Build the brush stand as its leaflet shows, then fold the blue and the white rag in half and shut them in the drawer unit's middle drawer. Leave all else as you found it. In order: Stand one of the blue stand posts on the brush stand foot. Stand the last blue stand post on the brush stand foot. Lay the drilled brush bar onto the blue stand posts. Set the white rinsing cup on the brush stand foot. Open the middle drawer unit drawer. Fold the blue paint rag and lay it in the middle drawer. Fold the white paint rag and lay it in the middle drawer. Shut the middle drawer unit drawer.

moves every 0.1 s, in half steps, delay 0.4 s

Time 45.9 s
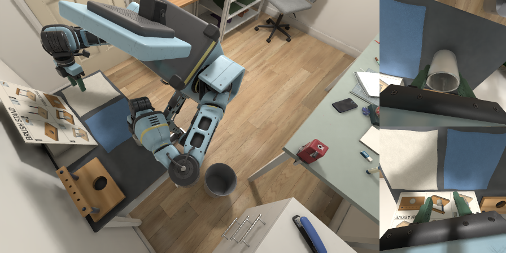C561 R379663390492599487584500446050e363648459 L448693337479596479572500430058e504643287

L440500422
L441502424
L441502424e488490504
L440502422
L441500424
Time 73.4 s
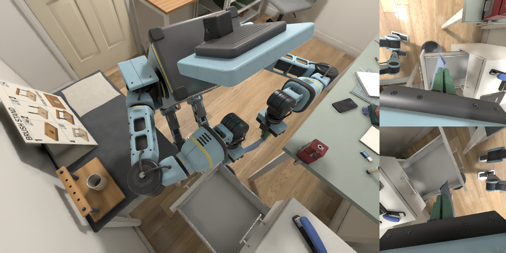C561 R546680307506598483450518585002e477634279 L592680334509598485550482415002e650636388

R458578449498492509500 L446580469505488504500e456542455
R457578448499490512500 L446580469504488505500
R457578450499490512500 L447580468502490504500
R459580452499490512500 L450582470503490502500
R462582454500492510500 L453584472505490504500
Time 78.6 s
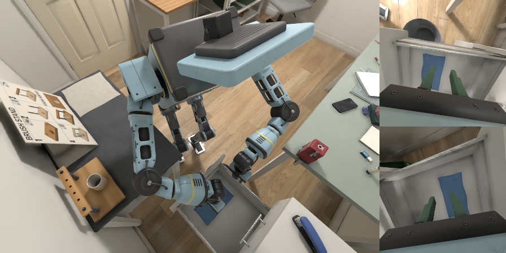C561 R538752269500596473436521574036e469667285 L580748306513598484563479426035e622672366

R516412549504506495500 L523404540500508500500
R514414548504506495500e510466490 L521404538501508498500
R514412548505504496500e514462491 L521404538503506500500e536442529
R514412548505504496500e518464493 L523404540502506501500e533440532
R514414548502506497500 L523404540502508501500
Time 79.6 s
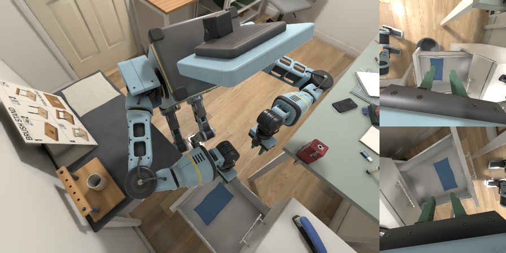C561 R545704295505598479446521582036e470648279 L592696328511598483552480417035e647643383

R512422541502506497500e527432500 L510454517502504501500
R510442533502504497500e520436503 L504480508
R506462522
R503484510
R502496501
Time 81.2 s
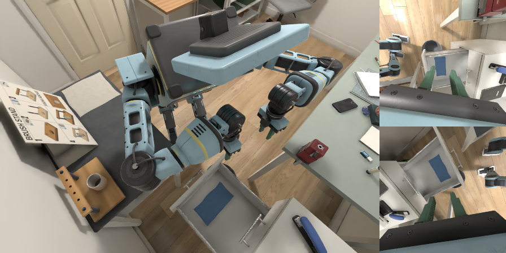C561 R541673312508598482458520589036e470629284 L590672335508598482542481411035e648630389

B465491425
B466491427
B468491431
B470492436
B474493444
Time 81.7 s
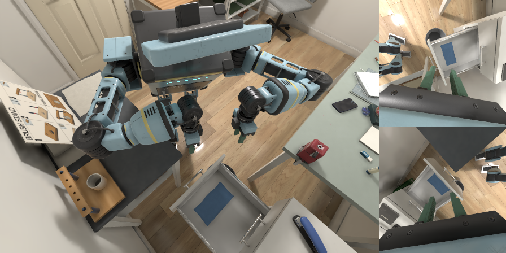C561 R505673321504598480482520596036e429629311 L558672331503598481518480404035e628630368

B479494454
B485496466
B491497479
B496499491
B498498492
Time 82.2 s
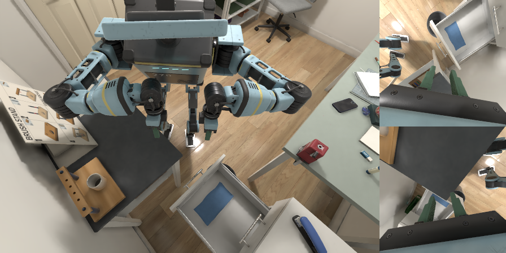C561 R472673338499598480507520598036e396629348 L525672335498598480493480402035e602630352

B496494483
B492488470
B488484458
B486480447
B483478438
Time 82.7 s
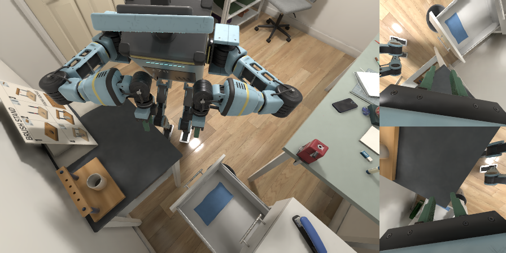C561 R463673344497598480514520597036e388629360 L516672337497598481486480403035e594630349

B481476432
B480474427
B480473425
B480473425
B480474427
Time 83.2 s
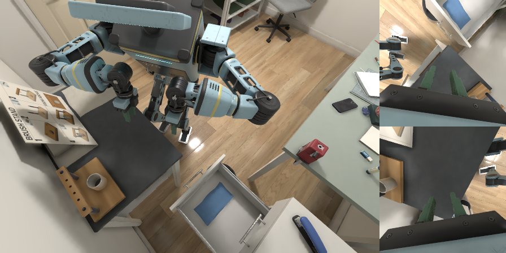C561 R438673358494598481530520593036e367629386 L490672341493598482469480407035e569630340

B481476431
B483478438
B486480446
B489484456
B491488467
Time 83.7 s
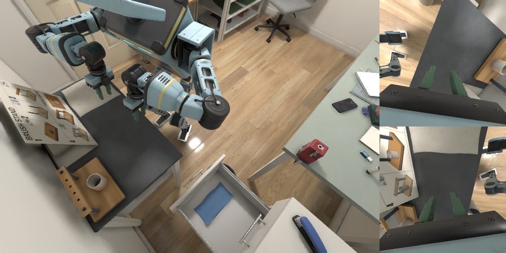C561 R404673389489598483555520581036e344629436 L448672359489598484445481419035e524630336

B494493479
hold
hold
L500502497500500500500
L500500500
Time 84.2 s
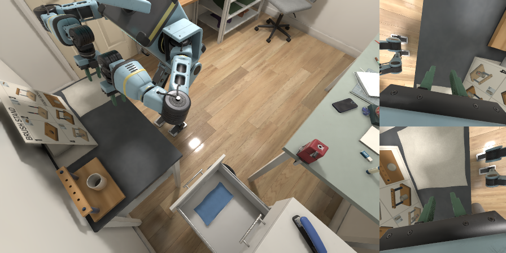C561 R386673416486598486570520569036e336629473 L424672377486598486430480431035e494630340

hold
hold
hold
R474512515503500498500 L473512514503500498500
R448524530504502495500 L446524529504502495500
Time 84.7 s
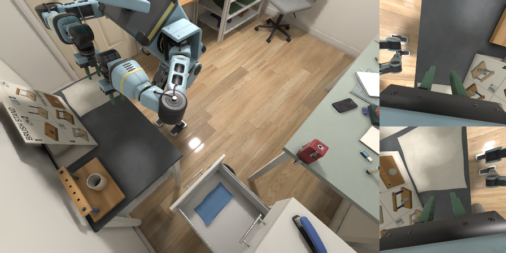C561 R385673417485598486570520568036e336629475 L423672378486598486429480432035e492630340

R429534540505502494500 L428532538505502494500
R425536543507502492500 L422536540507502492500
R424536546508502491500 L422536540507502492500
R424536546508504494500 L424536542508504494500e415514531
R423534545508504494500e486512577 L422536543508504494500
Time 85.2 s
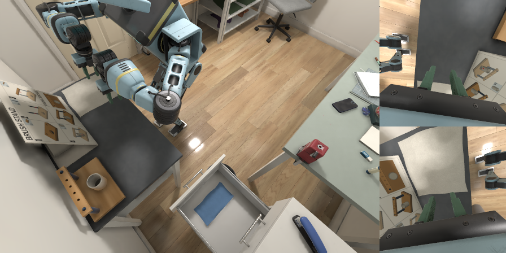C561 R380675420487598488571518568036e333631481 L417675381487598488428483432035e484631341

R425534543507502492500e490508576 L422534540506502495500
R428534544507502492500 L424534539505502494500
R431532541508502494500 L428532538505502494500
R446524532505502496500 L445524530505502496500
R464518523503502498500 L464516518504502499500
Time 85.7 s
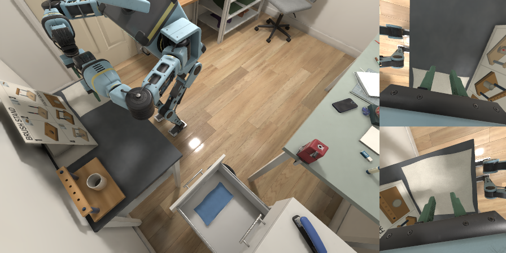C561 R359685433494600495574508567036e327637503 L396684392495600495426493433035e460636349

R483508511 L483508508
L494504502500500500500
hold
hold
hold
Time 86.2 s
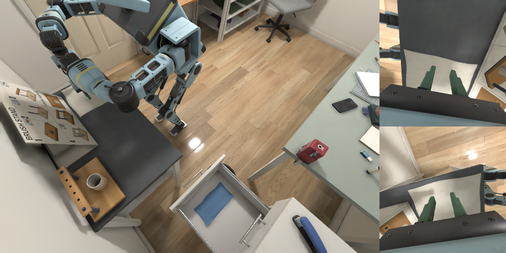C561 R343693442500600500575500566036e326640517 L379692401500600500425500434035e444640359

R503522500 L501522502
R503546500 L501544502
R502560503 L503558500
R502558503500502500500 L501560502500502500500
R501550502e503516500 L501552502
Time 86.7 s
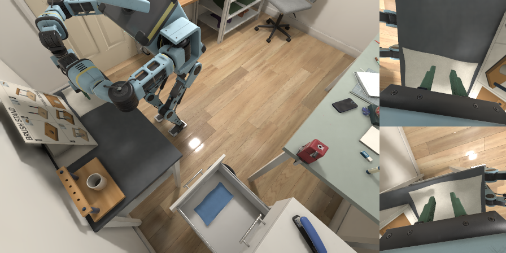C561 R343693443500600500575500566036e326640518 L378693401500600500425500434035e443640360

R501540502e501508502 L501538502
R500530500 L503530500
R500522500 L500522500
R500512500 L500514500
hold
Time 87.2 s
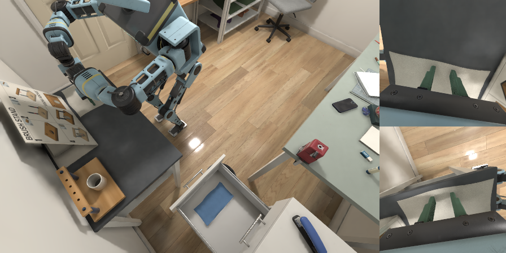C561 R343708443500600500576500565036e327646518 L379707402500600500424500435035e444648361

hold
R500512500499500498495 L500512500502500499496
R500514500499500498490 L500510500502500499490
R500512500
R499512498500500500492 L501512502500500500494
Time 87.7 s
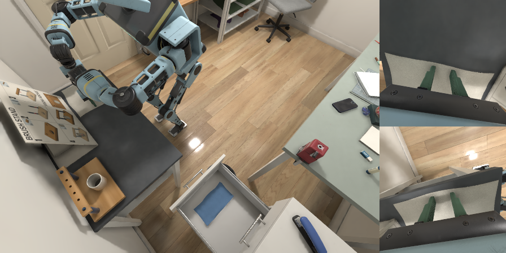C561 R343710443500600500576500565036e327647518 L379709402500600499424500435035e444650361

hold
R499514498498500501493 L500510500502500499493
R499512498
R497512500500500500493 L499512498500500500494
hold
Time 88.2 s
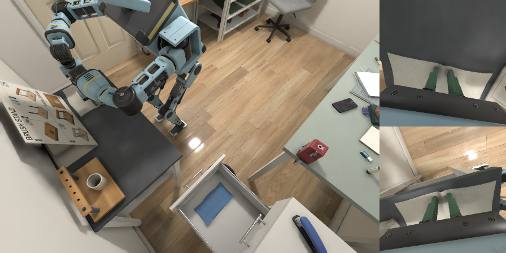C561 R344710443500600501576499565023e327647518 L379709402500600499424499435022e444650361

R497514500500500500494 L502510499502500499495
R497512500
hold
R497510500
R497508500 L499508498
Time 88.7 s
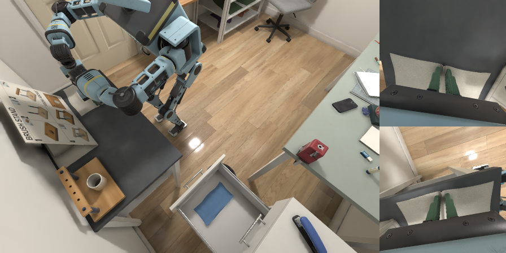C561 R344710444500600501576500565009e327647518 L379709402500600499424499435009e444650361

R497506500 L500506497
R497504500 L502504499
L502502499500500500495
R498502501500500500495
hold
hold
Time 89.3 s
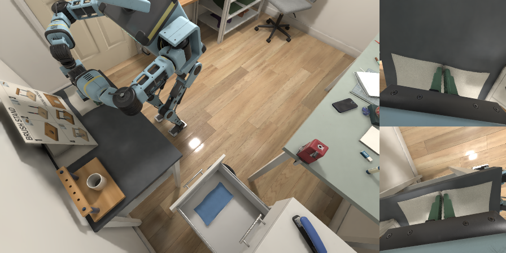C561 R344710443500600501576500565007e327647518 L379709402500600500424500435007e444650361

hold
hold
R500466500 L500466500e496472495
R500430500 L502428499
R505406496 L505404496
R515400493500500500500 L517400492
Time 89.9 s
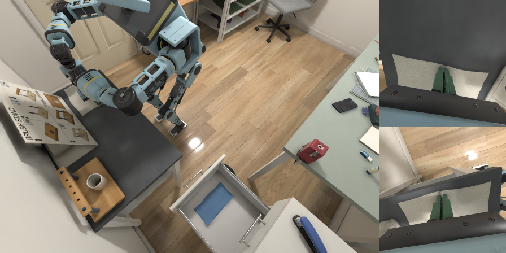C561 R344710443500600500576500565003e327647518 L379709402500600500424500435002e444650361

R537412479497500502500 L538412478497498502500
R559430465495498506500e498466451 L561432465494498505500
R576452454493496508500e503472429 L578454454493498508500
R585466447492496509500e507482418 L589466451492496509500
R587474445492496509500e514486408 L592474449491496507500
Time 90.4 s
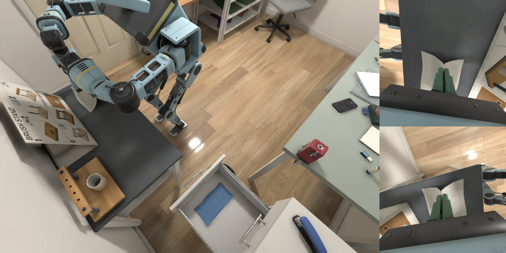C561 R346689442500600499576501565002e326640517 L382688401499600500424499435002e445640358

R587474445492496509500e519480407 L590474450492496506500
R586474448492498509500 L590474450492496506500
R583476451493498508500 L587476453493498508500
R567482458494496505500 L567482463495498506500
R544488471495498504500 L544488476495498504500
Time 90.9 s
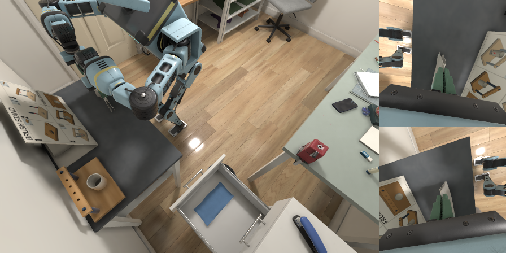C561 R367678429491599492573512567002e328633498 L404677388491599492427488433002e466633346

R520492487 L521492488
hold
hold
hold
hold
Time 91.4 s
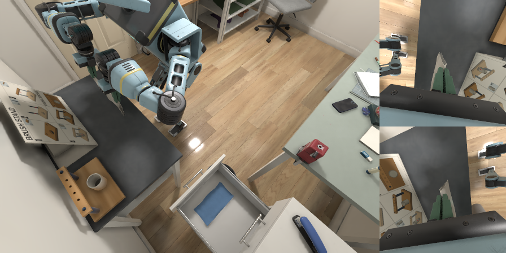C561 R385673418485598487571520568002e335629476 L422672378485598486429480432002e491631340

hold
hold
hold
hold
hold
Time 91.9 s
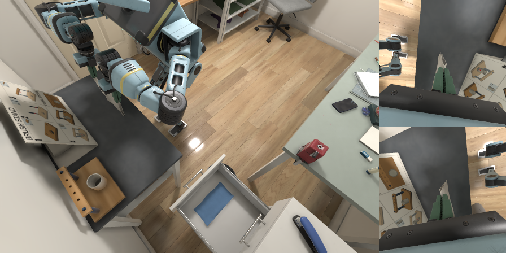C561 R385672418486598487571520568002e336629476 L423672378486598486429480432002e492630340

hold
hold
hold
hold
hold
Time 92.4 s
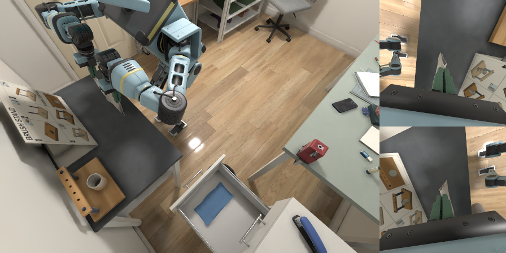C561 R385672418486598487571520568002e336629476 L423672378486598486429480432002e492631340

hold
B501502504
B504506514
B507510527
L502502496 B509515540
B512520550
B514524559
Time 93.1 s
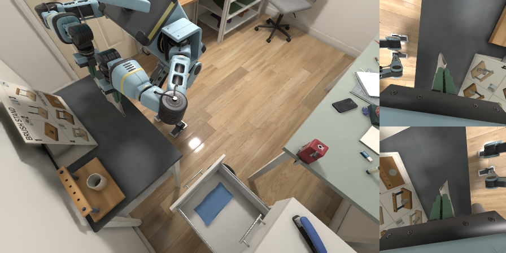C561 R386672417486598486571520568002e336629475 L424671377486598486430480432002e492631340

B516527566
B516528571
B517530575
B517530576
B517530575
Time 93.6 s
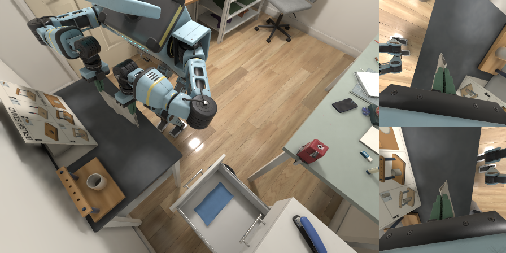C561 R402673391489598484557519580002e341629444 L446672360488598484443480420002e517631336

B516528570
B515526564
R498500502 B513522557
B511518548
B509514537
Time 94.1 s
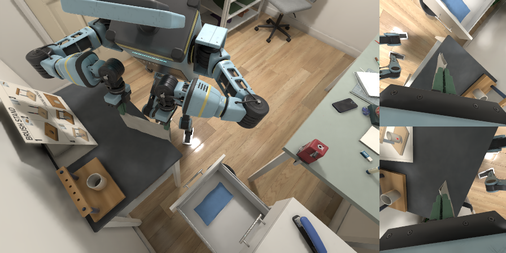C561 R436673359493598482532519593002e363629392 L488672341493598481468480407002e562631338

B506510524
B503505512
B502501507
B506501513
B512504526
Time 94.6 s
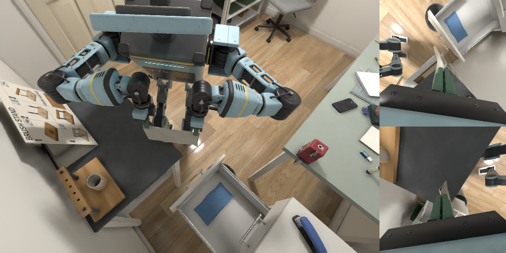C561 R463673343497598481515519597002e387629360 L517672335497598480485480403002e593631347

B518507539
B523509551
B527511560
B530512567
B532513572
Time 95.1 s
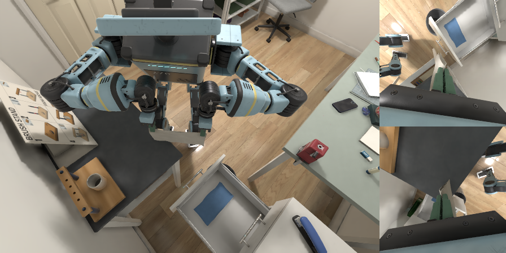C561 R470672338499598480508520598002e393629351 L525671334498598480492480402002e600631350

B532513574
B532513575
B532513573
B530512569
B527511562
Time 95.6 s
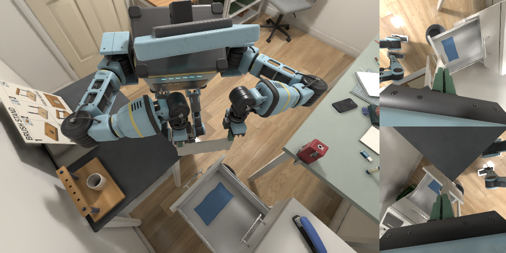C561 R502673321503598481484519597002e423629316 L556672330503598480516480403002e624631363

B524509555
B520507544
B515506533
B509504521
hold
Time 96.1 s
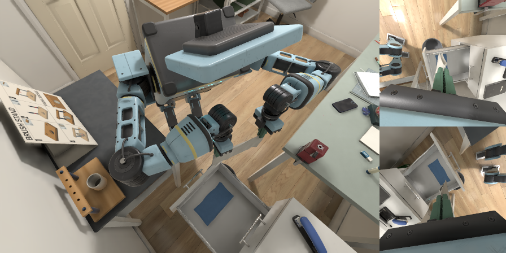C561 R540673312508598482460519589002e465629286 L589672334508598482540480411002e646631385

hold
hold
hold
hold
hold
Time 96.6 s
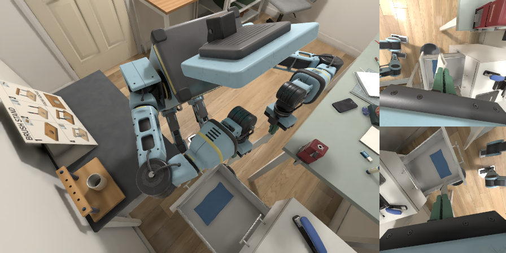C561 R553673311509598483452519585002e484629277 L600672338509598483548480415002e654631396

hold
hold
hold
hold
hold
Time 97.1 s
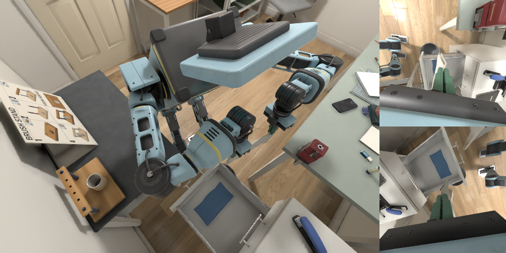C561 R552673311510598483452520586002e484629278 L600672338510598483548480415002e654631396

hold
hold
hold
hold
hold
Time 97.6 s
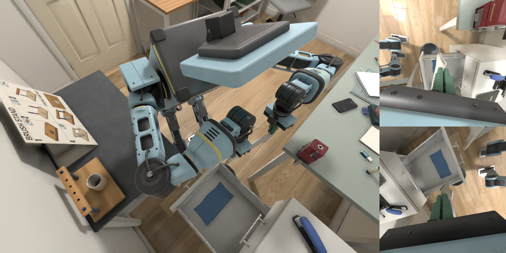C561 R552673311510598483452520586002e484629278 L600672338510598483548480415002e654631396

hold
hold
hold
hold
hold
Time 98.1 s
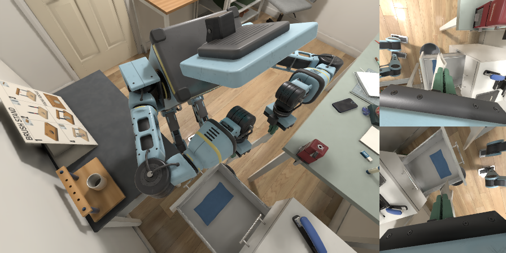C561 R552673311510598483452520586002e484629278 L600672338510598483548480415002e654631396

hold
hold
hold
hold
hold
